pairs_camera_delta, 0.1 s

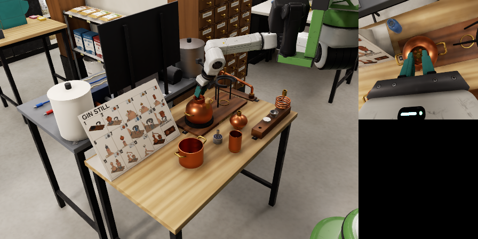R 99 -129 1508, -26 58 77, 73 -40 55, 22. Base. Camera 921, -4 -83 -56

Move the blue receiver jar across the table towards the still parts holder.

position x=-24 y=-12 z=-10 rotation rx=+0.0 ry=-1.9 rz=-0.9 grip=+13 | base forward=+0 left=+0 turn_left=+0.0
